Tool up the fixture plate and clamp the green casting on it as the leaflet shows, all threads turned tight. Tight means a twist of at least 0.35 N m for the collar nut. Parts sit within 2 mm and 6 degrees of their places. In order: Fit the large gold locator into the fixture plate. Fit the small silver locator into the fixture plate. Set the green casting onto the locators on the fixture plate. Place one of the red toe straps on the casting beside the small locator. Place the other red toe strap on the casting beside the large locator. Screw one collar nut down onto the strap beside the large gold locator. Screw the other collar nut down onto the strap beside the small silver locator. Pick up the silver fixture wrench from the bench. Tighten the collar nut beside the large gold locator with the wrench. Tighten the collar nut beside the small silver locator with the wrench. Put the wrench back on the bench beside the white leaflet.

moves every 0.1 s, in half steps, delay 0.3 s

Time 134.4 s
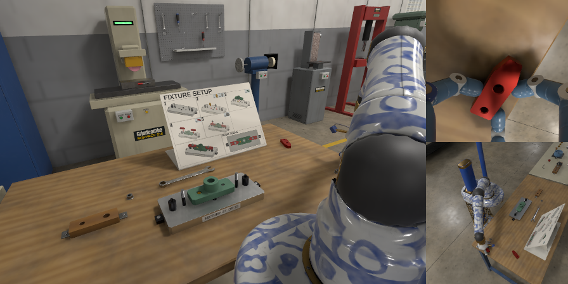C524 R630611438500600500595500532035t500473634i520513634m480514634e595509376

Rt500514495i490494495m499499496
Rt500509496i493494496m501497497
Ri496493496m502495497
Ri498492498
R500496500
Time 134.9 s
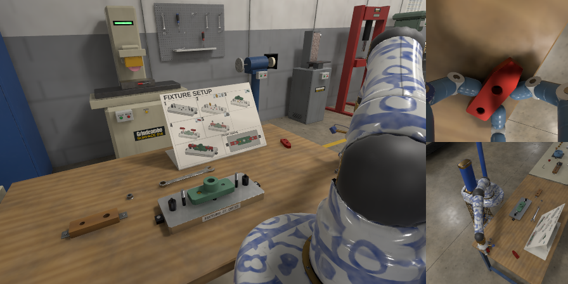C524 R630611438500600500595500532030t500472633i518513632m484511632e595509376

R500482500
R496466498500498500500i498491497m500494498
R480458492501490498500
R459456485506482496500
R427458476521470487500
R402462466535460478500
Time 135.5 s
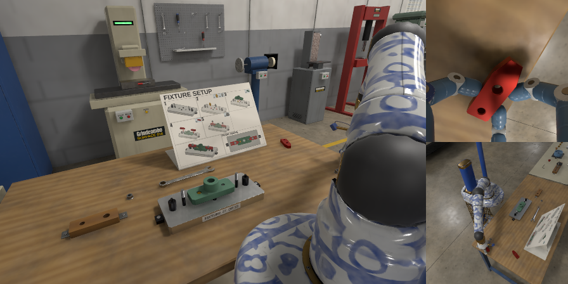C524 R630608438500600500595500532029t500472633i516513632m485511631e594507375

R393468460542456472500t500509496i499491496m499495499
R396474459545458471500
R394478458542456472500
R386478457537454474500
R381476459519452480500
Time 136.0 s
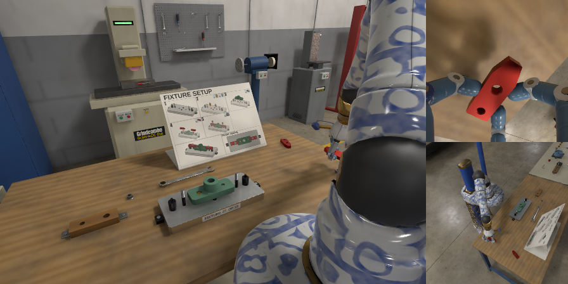C524 R608597431513595529577472557029t500472633i517512632m485511631e581481363

R382476462501452487500
R383478463489452491500
R382480462484452491500
R379482463480450492500
R378482465474450494500
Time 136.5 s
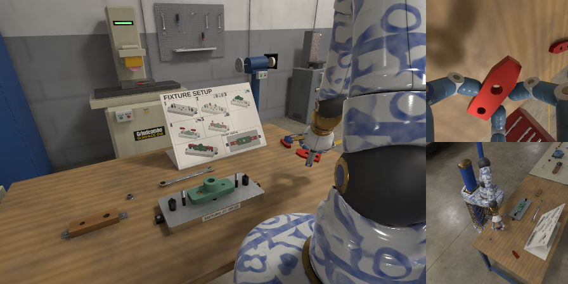C524 R581591422512584553545448573030t500472633i517512632m485511631e562468351

R381484468464450494500
R379484469451448493500
R378486471447446491500e507514535
R379488469451448493500
R389496471464452494500
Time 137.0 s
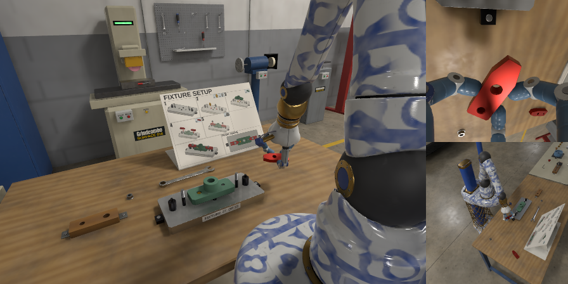C524 R546587411498594533499467594030t500472633i517512632m484511632e554463341

R407506474476460496500
R442516484487476499500
R473522493496488500500
R493516497
hold
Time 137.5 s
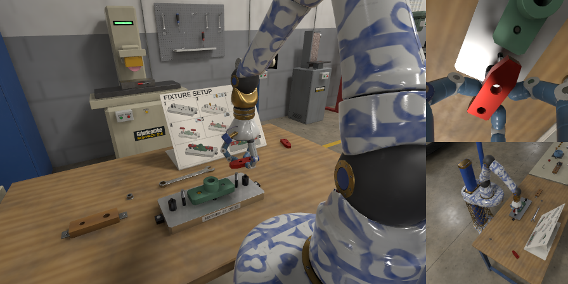C524 R520586403499600502460498592030t500472633i517512632m484511632e551467351

hold
R500498500
R500500500
R500510500
R502518501501498498500
R502522501
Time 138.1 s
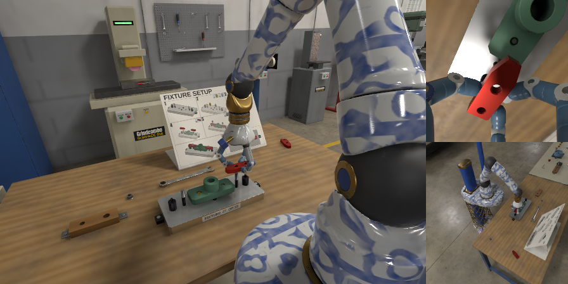C524 R516590402499600500455500590030t500472633i517512632m484511632e550469354

R500520500
R500520500
R500520500
R500518500
R500516500
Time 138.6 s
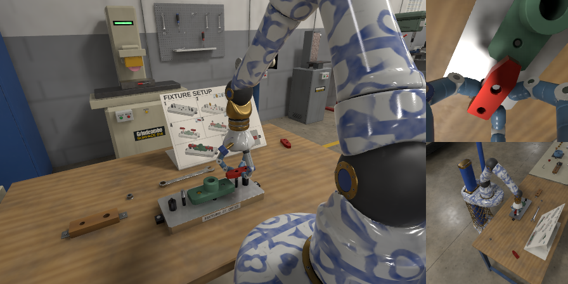C524 R516595402500600500455500589030t500472633i517512632m484511632e549471357

hold
hold
hold
R500500500t500507497i498496498m500497500
Rt500502499i500498499m500499500
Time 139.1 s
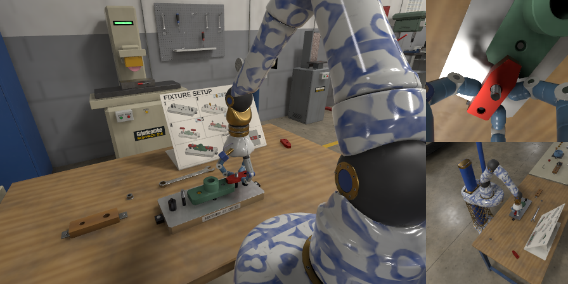C524 R516599402500600500455500589030t500472633i517512632m484511631e548473360

Rt500499500i501500500m499500500
Rt500498500i501500500m499501500
Rt500498500i502501500m498501500
Rt500498500i503501500m497501500
Rt500495500i507504500m493503500
Rt500495502i509504502m490504502
Rt500498501m491504502
Rt500501500
Rm497501501
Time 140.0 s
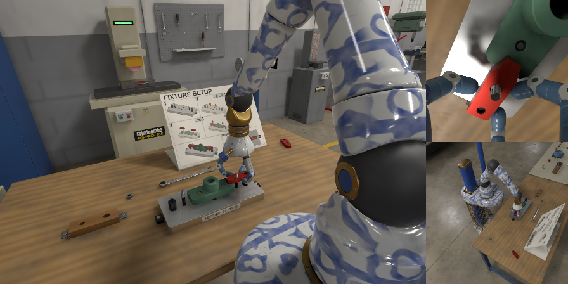C524 R516599402500600500455500589040t500467633i522514632m480514632e548473360

hold
Rt500501500
Rm499500500
R502494501
R500480500
R502462501502500501500
R506450507506502502500
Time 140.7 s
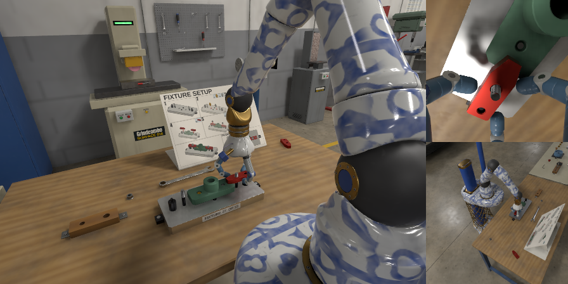C524 R516599402500600500455500589050t500467634i528517634m472517634e548473360

R517444516514506504500
R539448536532512507500
R560456553547520511500
R568472561555522514500
R565490557552522515500
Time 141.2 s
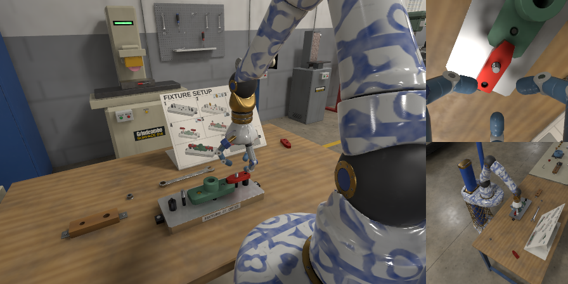C524 R519587405498600508457492590050t500467634i528517634m472517634e550468352

R546510541538516512500
R527518524525508508500
R512514512514504504500
hold
hold
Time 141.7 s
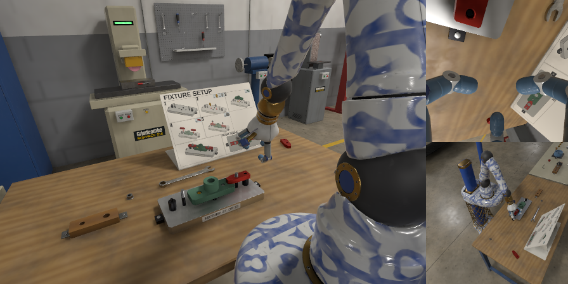C524 R533584419491588547475452584050t500467634i528517634m471517634e550463341

hold
hold
B506494500
B516483500
B526472500
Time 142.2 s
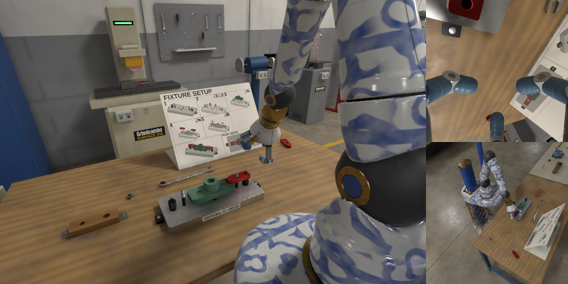C524 R534585420491586551477449583050t500467634i528517634m471517634e545463342

B532465500
B534463501
B532466501
B525473500
B515484500
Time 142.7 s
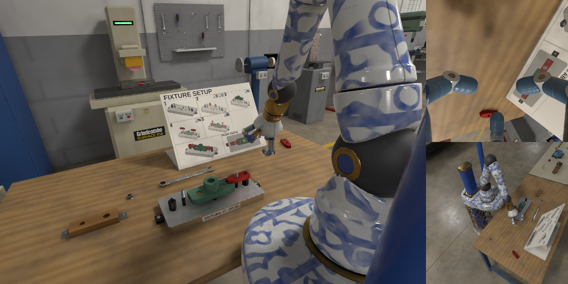C524 R540585435491586551477449583050t500467634i528517634m471517634e550463355

hold
hold
hold
hold
hold
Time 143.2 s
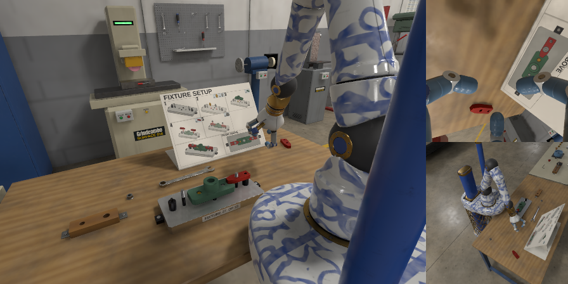C524 R545585447491586551477449583050t500467634i528517634m471517634e556463370

hold
hold
hold
R512492514495488491500
R526484532492472482500
R548492561491450470500
